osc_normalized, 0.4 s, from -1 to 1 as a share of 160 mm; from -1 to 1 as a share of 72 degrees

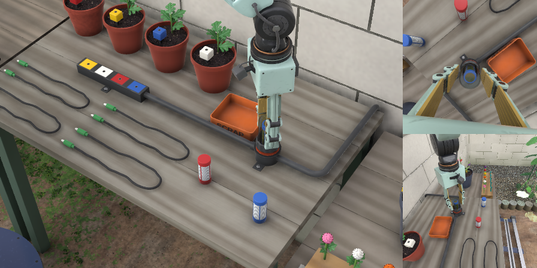R 725 561 102, 0 0 -100, -70 71 0, 65. Camera 1289 -446 1254, -43 56 -71, 82 57 -4

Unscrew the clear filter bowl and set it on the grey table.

[-0.001, -0.002, -0.002, -0.002, 0.003, -0.499, 0.25]
